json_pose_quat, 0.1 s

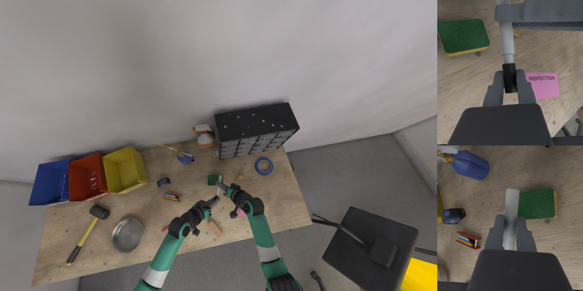R 342 1 1062, 40 52 -75, -6 -81 -59, 14. L 267 16 1049, 44 -51 -74, -16 -85 49, 15. Base. Camera 256 3 1832, 36 2 -93, 6 -100 0
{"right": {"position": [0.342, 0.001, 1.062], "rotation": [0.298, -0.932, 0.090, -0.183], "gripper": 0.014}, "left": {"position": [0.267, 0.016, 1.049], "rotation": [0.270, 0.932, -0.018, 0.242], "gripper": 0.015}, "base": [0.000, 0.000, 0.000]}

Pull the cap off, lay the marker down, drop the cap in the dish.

{"right": {"position": [0.343, 0.001, 1.062], "gripper": 0.000}, "left": {"position": [0.243, 0.019, 1.047], "rotation": [0.271, 0.931, -0.018, 0.243], "gripper": 0.001}}
